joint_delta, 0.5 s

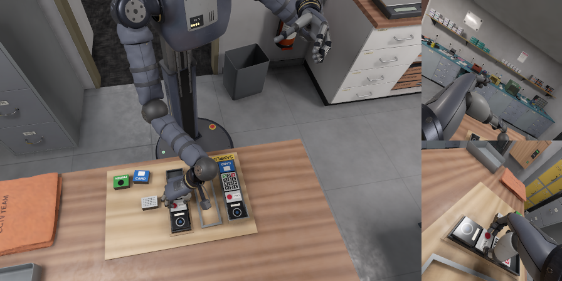R joints 27 9 -8 73 -23 -114 107, 519 -354 65, 0 1 -100, -39 -92 -1, 33, tips 15 23 124, 24 71 125, 6 71 125, -10 40 66, -21 39 59. L joints 45 36 -23 133 -134 57 -86, 498 50 554, 21 -95 -23, -96 -16 -24, 96, tips 15 12 123, 21 -106 124, 4 -106 125, -13 -107 122, -28 -104 102. Torso joints 859. Camera 871 -458 1011, -45 30 -84, 54 84 1

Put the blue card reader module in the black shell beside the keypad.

R378474566701401503485534t500483500i500517500m500517500r500500500l500500499 L502499500501499502501500 T499
